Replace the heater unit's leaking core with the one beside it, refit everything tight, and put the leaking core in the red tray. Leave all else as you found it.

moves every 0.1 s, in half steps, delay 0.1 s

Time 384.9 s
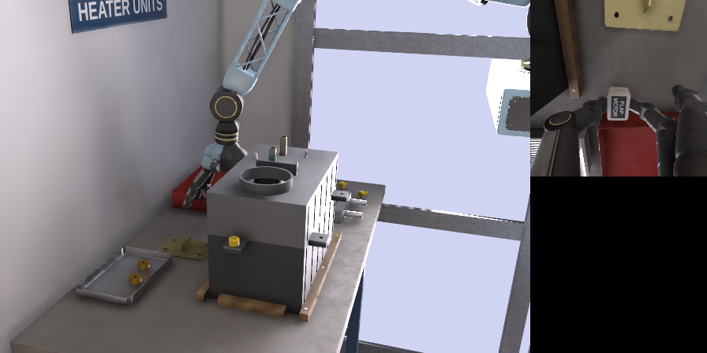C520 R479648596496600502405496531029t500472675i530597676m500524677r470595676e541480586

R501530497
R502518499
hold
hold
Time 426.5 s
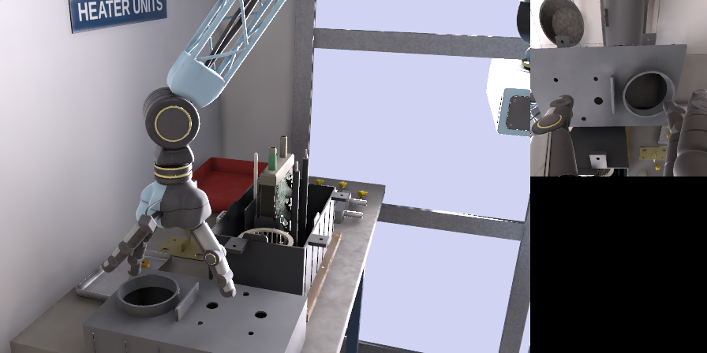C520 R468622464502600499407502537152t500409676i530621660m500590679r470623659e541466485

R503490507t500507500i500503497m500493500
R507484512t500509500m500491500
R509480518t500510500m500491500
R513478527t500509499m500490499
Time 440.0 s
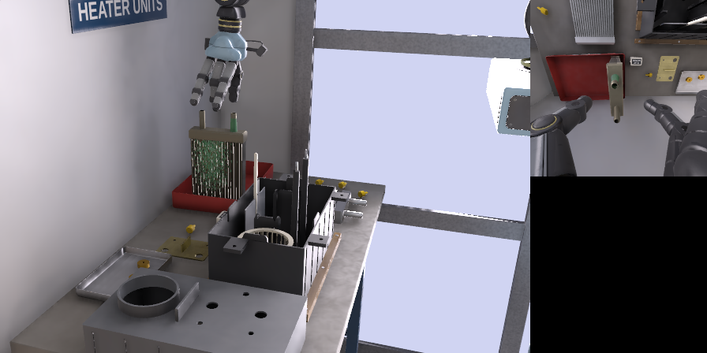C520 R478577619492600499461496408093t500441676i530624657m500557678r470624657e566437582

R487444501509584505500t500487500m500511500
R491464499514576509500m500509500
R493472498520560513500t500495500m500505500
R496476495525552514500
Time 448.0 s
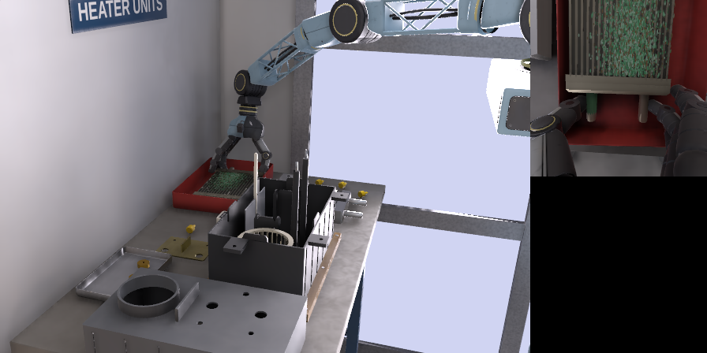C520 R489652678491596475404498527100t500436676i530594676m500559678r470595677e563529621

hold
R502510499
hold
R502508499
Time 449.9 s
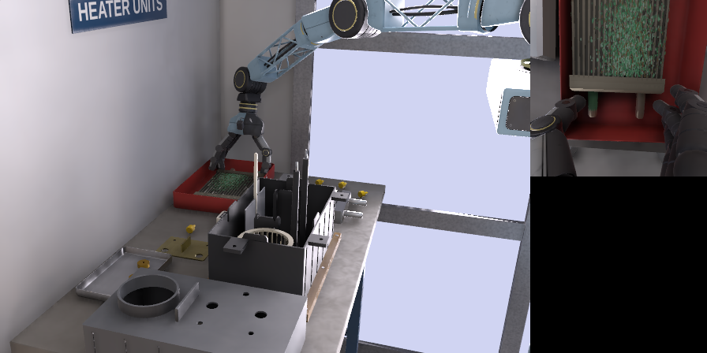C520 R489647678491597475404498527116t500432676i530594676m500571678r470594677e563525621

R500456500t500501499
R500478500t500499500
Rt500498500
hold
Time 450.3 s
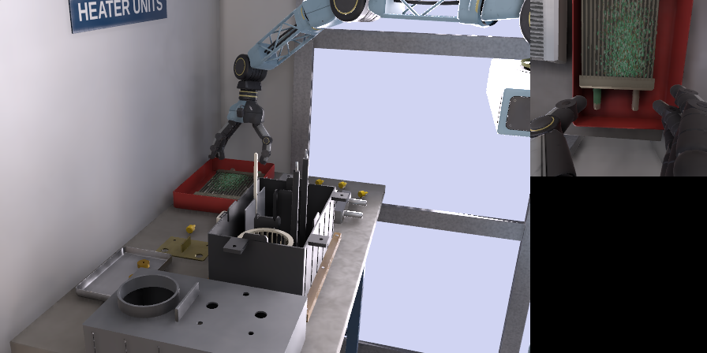C520 R489639678492597475404498527115t500432675i530594676m500571678r470594677e563515622

Rt500498500
hold
R505494496500504500500t500490501i500526485m500505501r500528482
R512484491500514500500t500487501m500509501
R524476484501528502500t500486500i500522486m500511500r500522485
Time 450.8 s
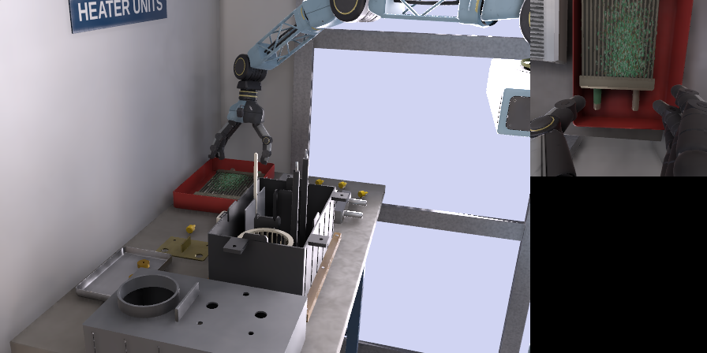C520 R489639678492597475404499527120t500429676i530600673m500572678r470600674e563514622

R536480473501540502500t500488500i500511491m500511500r500510492
R544486465500548500500t500490500m500510500r500505496
R547490462500552500500t500492500m500507500
R555492459500560500500
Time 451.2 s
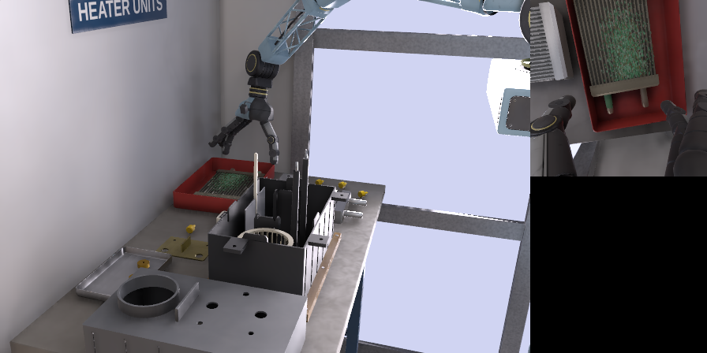C520 R495635673485597479414498551152t500412676i530623658m500587678r470623658e566495622

R561494454498566501500
R566496448498572501500e515414479
R570500442498578501500
R574500436499582503500
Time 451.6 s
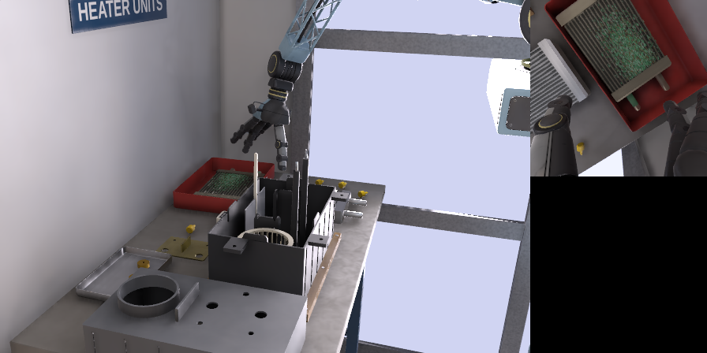C520 R506634664477596487446498584152t500407676i530624657m500590678r470625657e570477619

R567502441500570504500
R554502451498554505500
R542504455498542507500
R541502458498540507500
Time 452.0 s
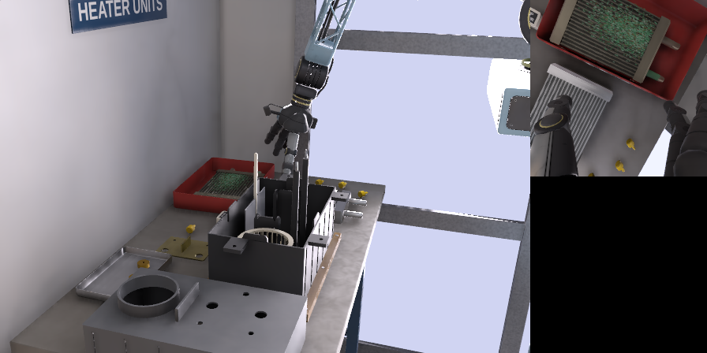C520 R520634653471596500493498600152t500407676i530624657m500590678r470625657e577464619

R540502460498532507500
R530502467499522509500
R522504470500514511500
R521502472501512513500e602536563
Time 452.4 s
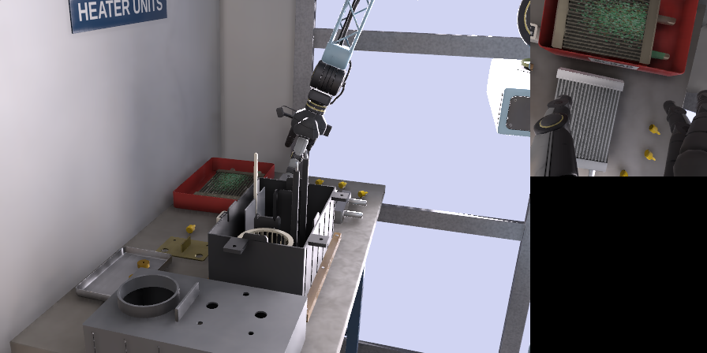C520 R527634645467594507516498599152t500407676i530624657m500590678r470625657e594463629

R521502472503512512500e592536554
R521502470503512512500e582538545
R521502470500512511500
R524504467501510514500e583550540
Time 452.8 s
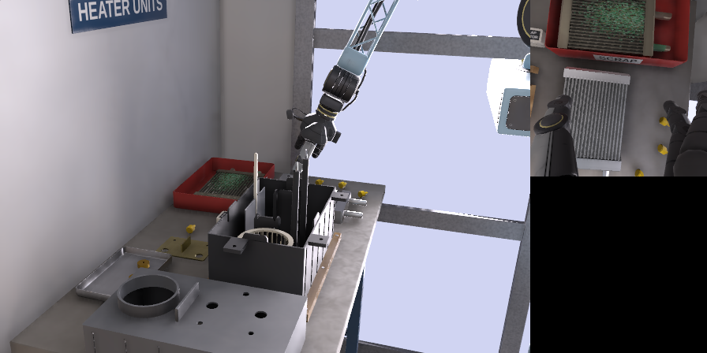C520 R531635639461591512525497597152t500407676i530624657m500590678r470624657e612470640

R526508457504506522500e603574548
R529514448507502528500e617596551
R531514447507500529500e614604543
R522518453506500526500e592600532
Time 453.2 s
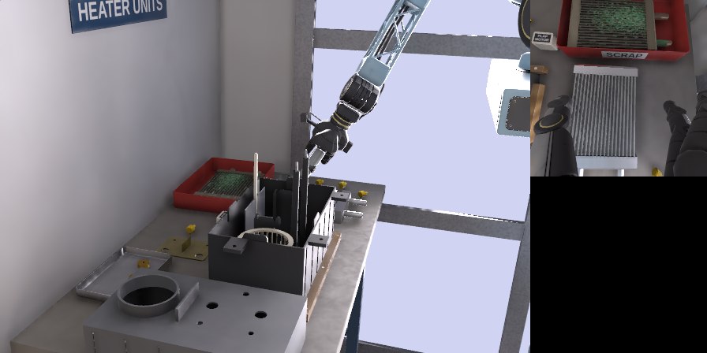C520 R536636632451585517530498595152t500407676i530624657m500590678r470624657e630483648

R516526464506498519500e569592522
R509526479503498512500e544568513
hold
hold
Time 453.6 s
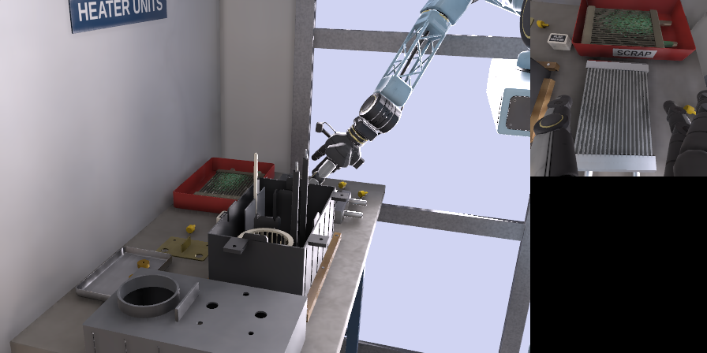C520 R539639625440577520530498595152t500407676i530624657m500590678r470624657e644500653

hold
R500504500
R500516500500502500500
R500532500500504500500
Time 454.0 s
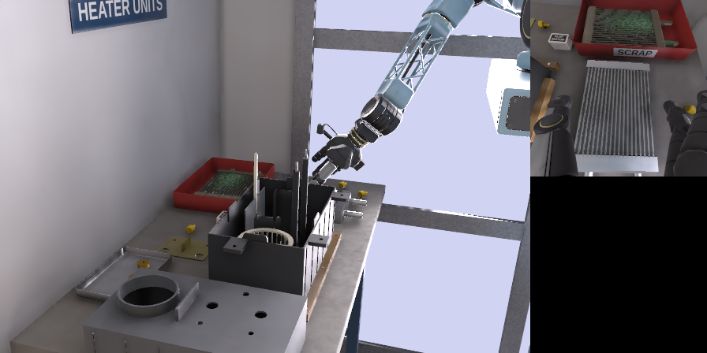C520 R539640624439577520530499596152t500407676i530624657m500590678r470624657e645501653

R499548498
R499556498500502500500
R500550500
R500540500
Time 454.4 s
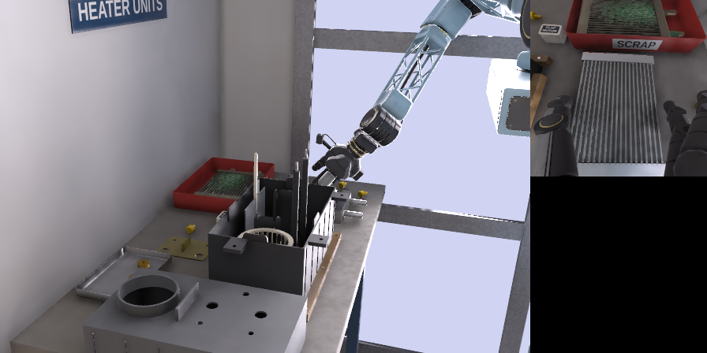C520 R539648624439577521531499595152t500407676i530624657m500590678r470624657e644510654

R502522499
hold
Rt500503501
R501504502t500504502
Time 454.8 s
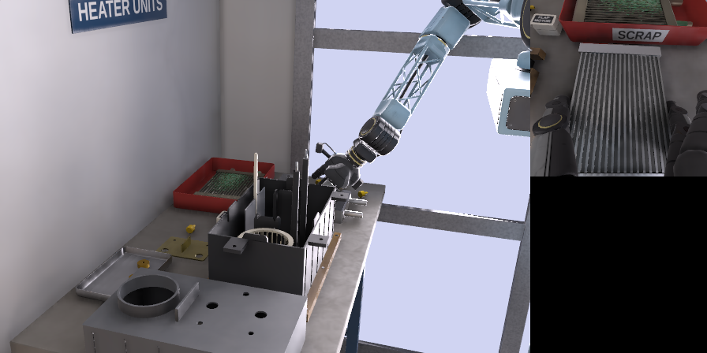C520 R539653624439577521532499595152t500405675i530624657m500592677r470624657e644515654

hold
Rt500504502
Rt500510504i500499501m500486505r500499501
Rt500521507i500494505m500466509r500494505
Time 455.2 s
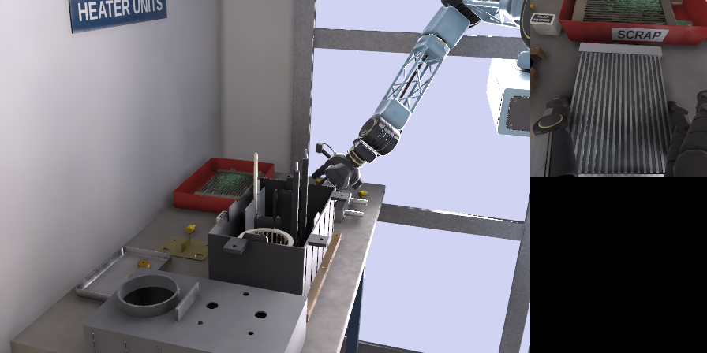C520 R539653624439577521532499595152t500406675i530624657m500593677r470624657e643515654

Rt500532509i500493506m500447509r500493506
Rt500533509i500492506m500445508r500492506
R500498500i500492506r500492506
R500484500499500498500i500492506r500492506
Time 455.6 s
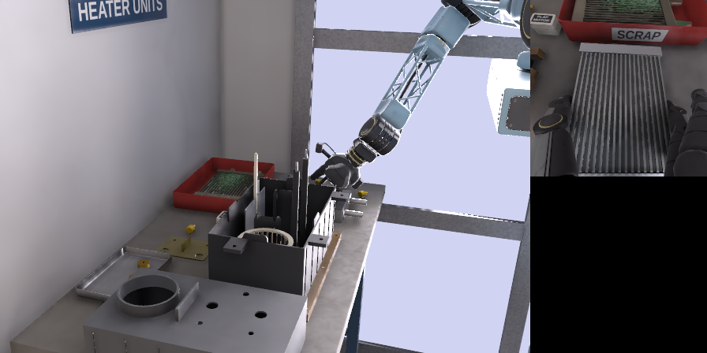C520 R539653624439577521532499595152t500412677i530618662m500587678r470618662e643514654

R498468501499498492500i500492505r500492505e480446497
R496456501496494484500i500492505r500492505e453410491
R494456502495492476500t500529507i500492505m500453505r500492505e419380480
R494450502493490472500t500530507i500492505r500492505e398362465
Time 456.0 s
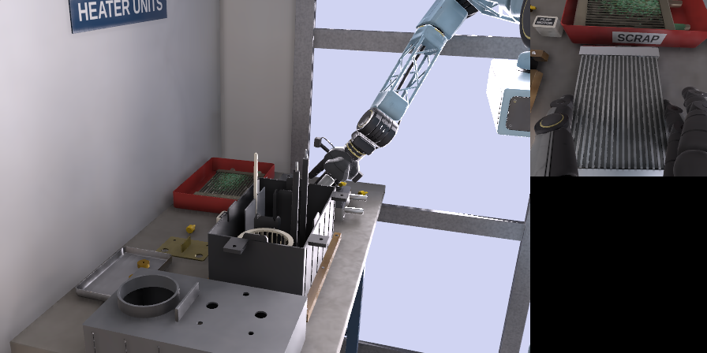C520 R539649624443580519530499595147t500413678i530608669m500582680r470608669e639505653

R494448502493490472500i500492504r500492504e383356449
R496456501494492474500t500529507i500493504r500492504e389374443
R497468503496494480500e403402444
R496478501497494482500i500496502r500494503e415426448
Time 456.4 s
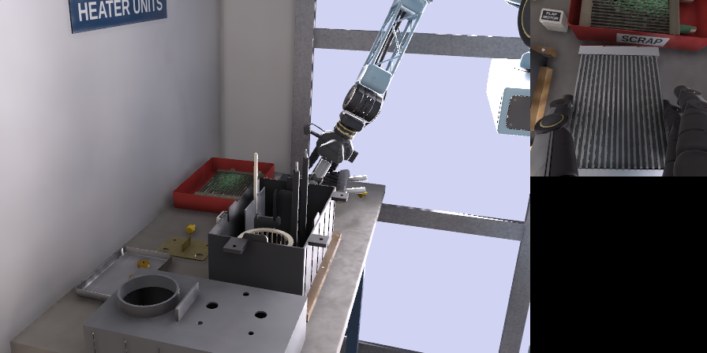C520 R539641625457590511524499597146t500413678i530599675m500582680r470601673e620480646

R497478503498494484500e415432443
R496478501498494484500e413436438
R498480501498494484500e411440432
R496480501498494484500e409444427
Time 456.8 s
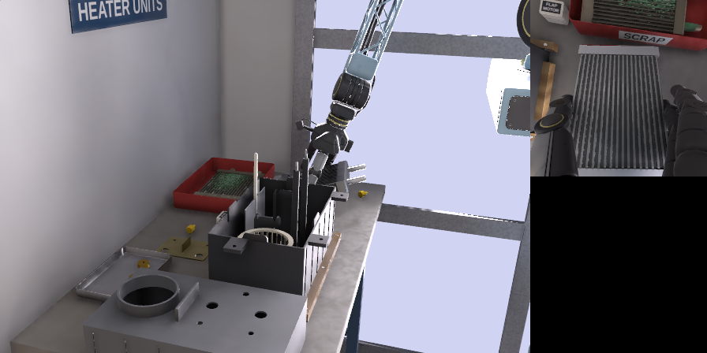C520 R538638625467594508520499598146t500413678i530595677m500582680r470599674e604467636

R498482501498496484500e403450418
R496480500498496484500e399454409
R497480499498494484500e402458403
R496482501500494483500
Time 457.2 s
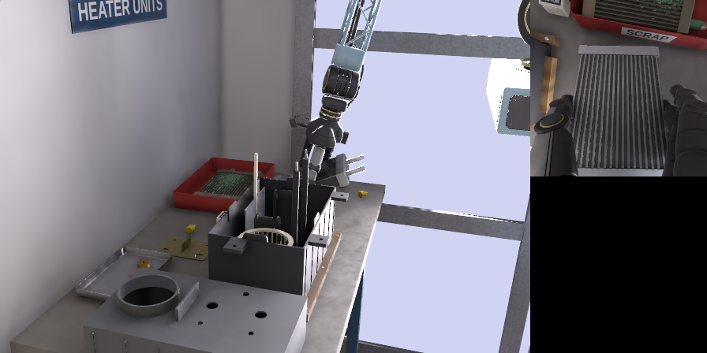C520 R538635625477597505516499599146t500412678i530594677m500582680r470599674e586457621

R496482501500496483500
R496484500500496485500
R496484500500496485500e420494407
R498486501500494485500e425498407
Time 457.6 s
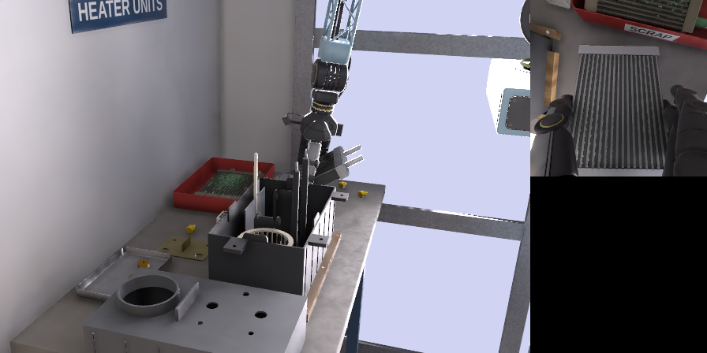C520 R538632625487599503513499599146t500412678i530594677m500582680r470599674e569452603

R496484500500494485500
R496484501500496485500
R498486501500496485500
R498488501499496486500e458512443
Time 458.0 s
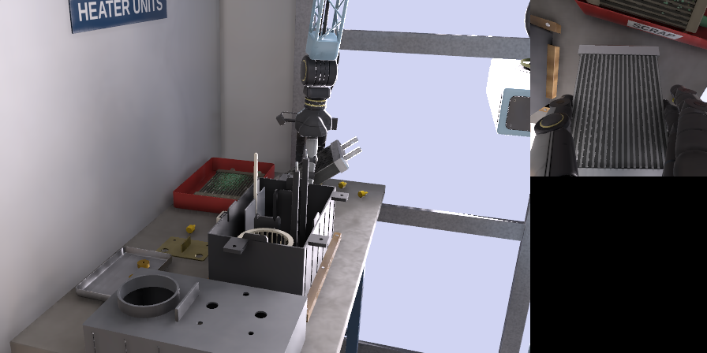C520 R537630625497600502509499600146t500412678i530594677m500582680r470599674e556452587

R497486499499494481500e460514443
R496482501500492474500e449524426
R493480498501488465500e440538414
R490478497500486461500e443544421
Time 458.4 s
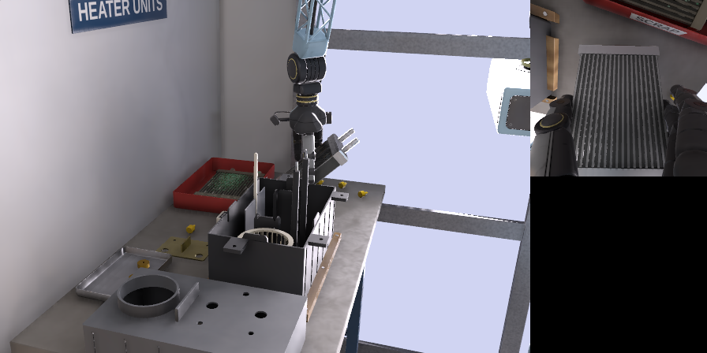C520 R537628625509600501505499600146t500412678i530594677m500582680r470599674e548455575

R494480500501486454500e444558430
R492482501505482442500m500455505e436584420
R488486498508478432500e427618408
R485490495511476429500e432634409
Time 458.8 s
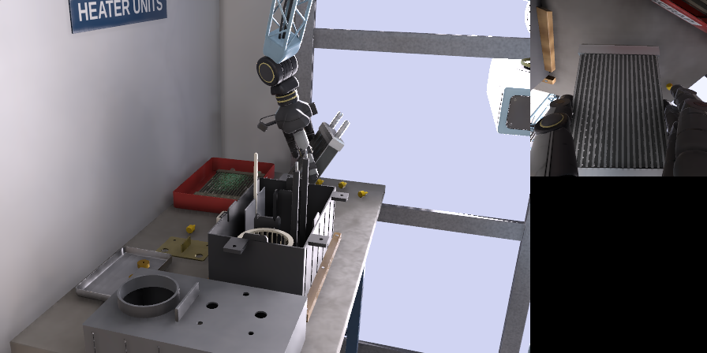C520 R537624625539592503495499600146t500412678i530594677m500582680r470599674e536466560

R490494496510480438500e447628426
R497498497508484456500e465600456
R499500498507490474500
R500500500504496488500
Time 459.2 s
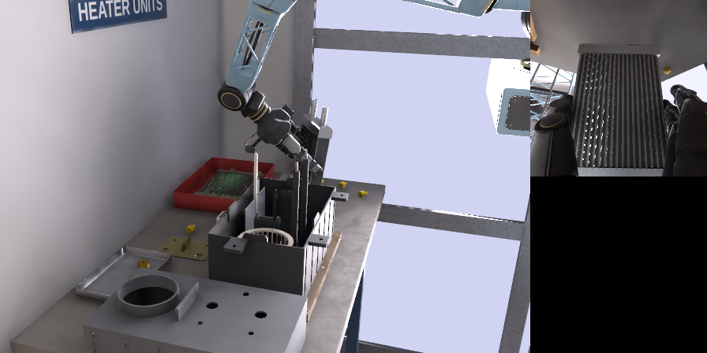C520 R535622625571569515480499598146t500412678i530594677m500582680r470599674e526490546

R500498500
hold
hold
R500512500500500496500
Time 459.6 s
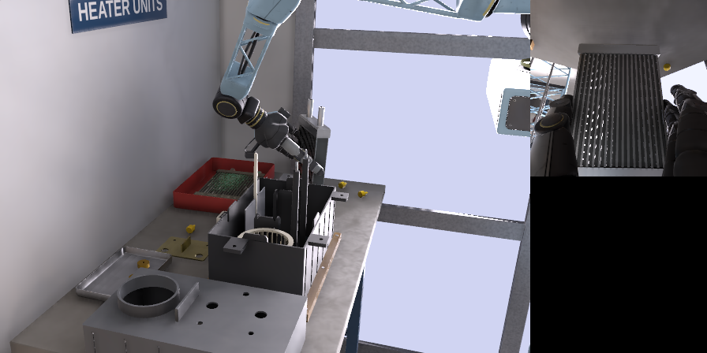C520 R535623625575564517479499598146t500412678i530594677m500582680r470599674e525493544

R500526500501500491500
R500534500501500491500
R499530498502500495500
R500522500
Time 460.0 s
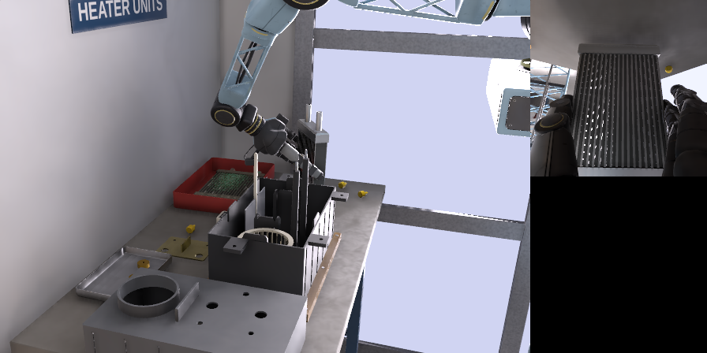C520 R535627625577561517479500598146t500412678i530594677m500582680r470599674e524500545

R500518500
R498508501
hold
Rt500531507m500456505
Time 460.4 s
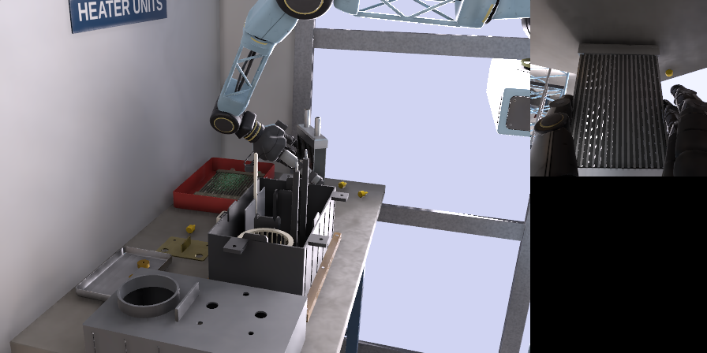C520 R535630625578560518479499598146t500412678i530594677m500582680r470599674e523503546

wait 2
R501508497t500515505m500478505r500498501
Rt500499500m500499500r500499500
R497504497m500500501r500499500
R490498496t500499500m500499501r500499501
R477484492m500499501
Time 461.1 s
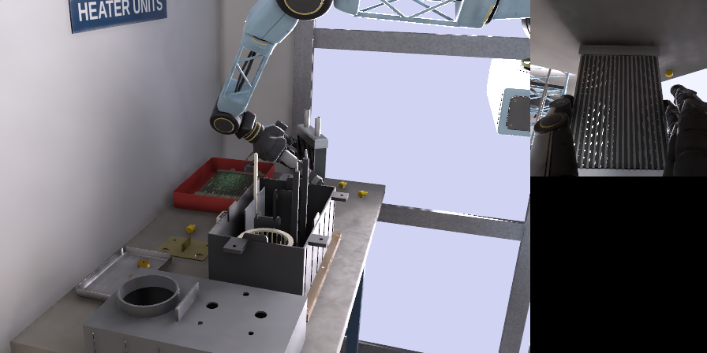C520 R535631625578560518479499598151t500411677i530594677m500585680r470599674e523504546

R465472488
R461468489m500498501
R469474493
R481484497t500499500i500510495m500502500r500508495
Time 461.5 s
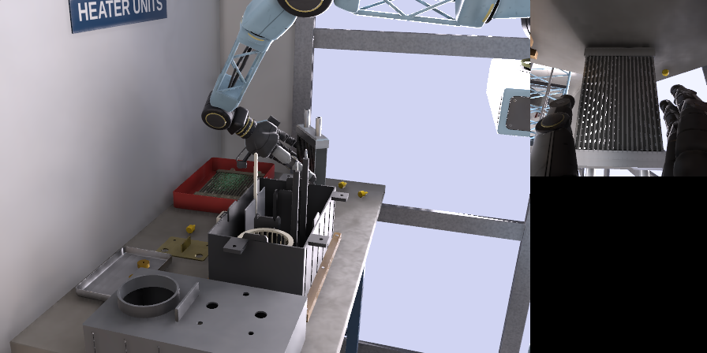C520 R529626623578560518479499598150t500411677i530594677m500584681r470599674e523502544

Rt500498499i500517491m500505498r500516490
Rt500498499i500519489m500505498r500516490
Rt500498499i500516489m500504498r500514491
Ri500512491m500503499r500510492
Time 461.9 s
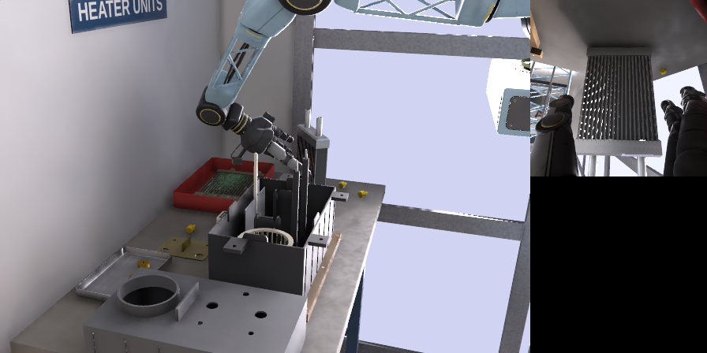C520 R527624622578560518479499598152t500409677i530610669m500587679r470612666e524501544

Ri500511491m500502499r500508493
R498494501t500503499i500507494m500497499
R497482499499500503500t500507500m500493500
R493462498498502507500t500509500m500491500
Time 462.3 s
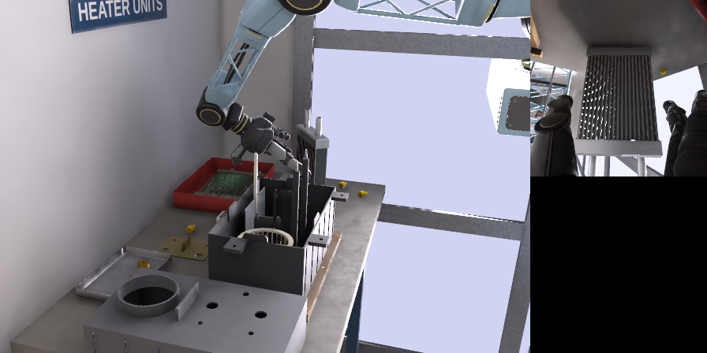C520 R527624622578560518479499598152t500409676i530624658m500589678r470623658e524501544

R491444499498504512500t500510500m500491500
R488428498497504514500t500509499m500490499r500501500
R488418498495506515500t500508499m500490499
R488412496496504517500t500507500m500490500
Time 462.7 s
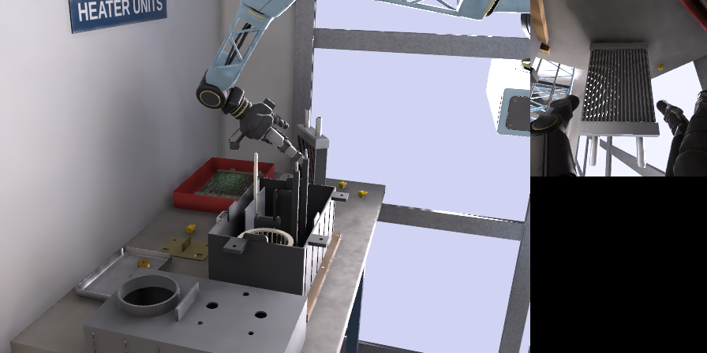C520 R525614622574566516480499598132t500421676i530625657m500576678r470625657e526489544

R490410497497500519500t500506500m500490500
R493412494495490521500t500507500m500489500e537392468
R502416493494480524500t500507500m500488500e544388459
R510424492491466527500t500508499m500489500e555382448
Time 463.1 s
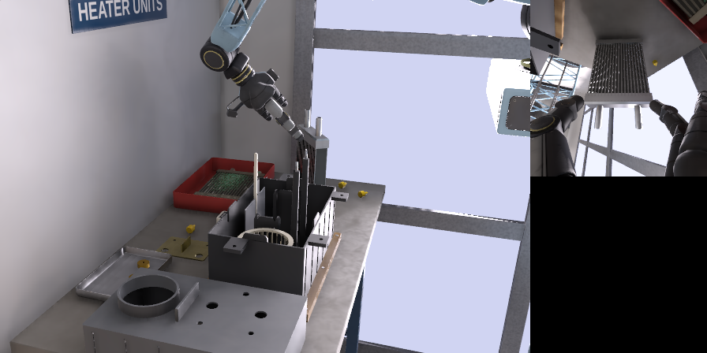C520 R522597621564576514480499598112t500428676i530625657m500563678r470625657e532469542

R520436492488450530500t500508499m500495500e563382436
R527450492486438529500t500509500m500495500e570386444
R531466492487434527500t500509500m500496500e578388480
R533478498485436523500t500509500e584392523
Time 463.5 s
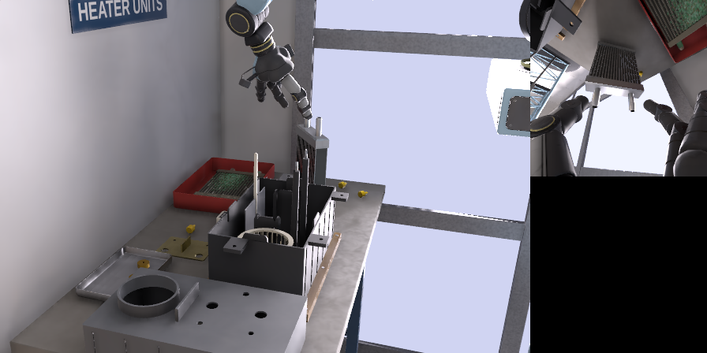C520 R525584620541588525450499586093t500437676i530625657m500554678r470625657e544445531

R534484499481440518500t500502500i500499501m500493500
R530486499481444516500t500497500i500499500m500499500
R525490499480446514500t500499500i500499500m500501500e583432575
R524492501481448512500t500504500i500501499e573450570
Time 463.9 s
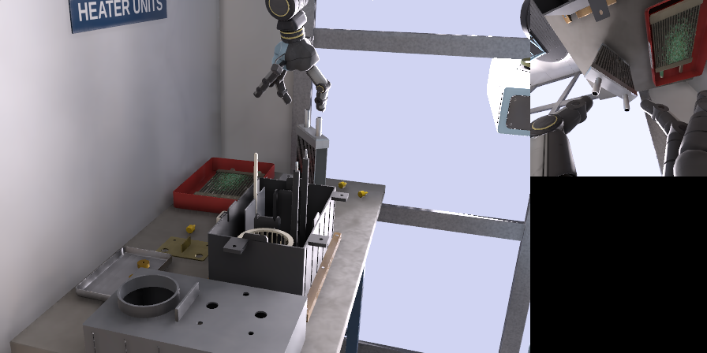C520 R531580619516595527418497557083t500442676i530624658m500548678r470625657e561425539

R524496501480450508500e563462567
R520500503481452506500t500505500e555472569
R521504505481452506500t500510499i500496504m500484498r500498502e547482570
R519508505480450504500t500501500i500500501m500501500r500499500e537490567
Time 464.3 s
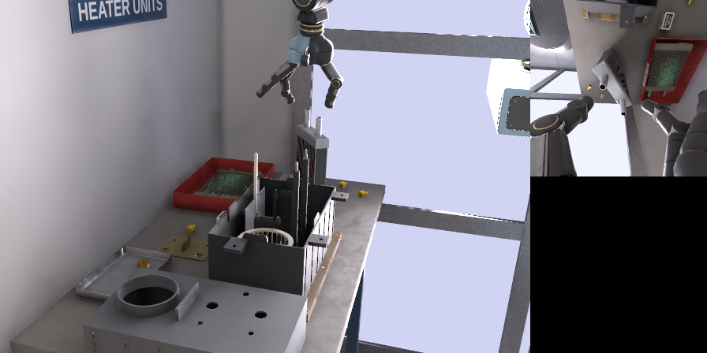C520 R535579619501598517403497525082t500445676i530625656m500550678r470625657e574417552

R517512504479448502500t500499500m500503500e528500564
R512516504480452499500t500497500m500508501r500502498e521508565
R510516504485462500500t500499500r500503497e515510554
R508512503491476499500r500503497e511508539
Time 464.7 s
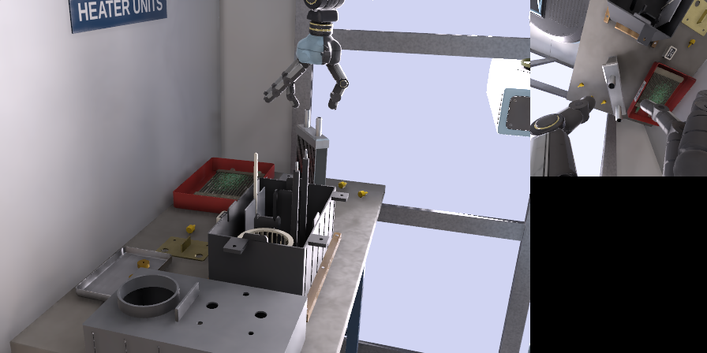C520 R538581619496600504401496490078t500448676i530624658m500549678r470620661e580417564

R503506501496488500500r500505496
Rr500505496
hold
hold
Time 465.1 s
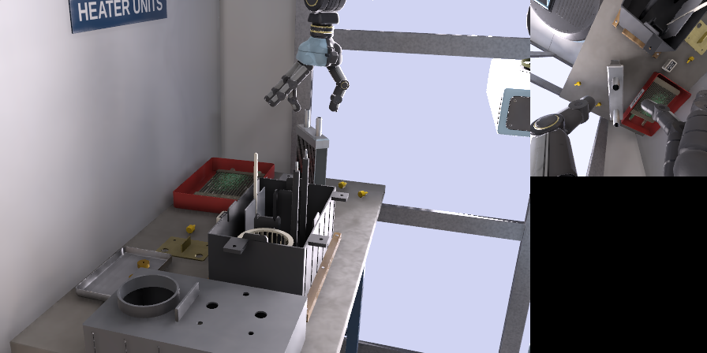C520 R539583620496600499402496479080t500447676i530624658m500550678r470622659e581418569

R503512501500498500500t500503500m500498500
R504528500500496500500t500506500m500494500
R504542500500494500500t500509500m500491500
R502546499500494500500t500505500m500495500
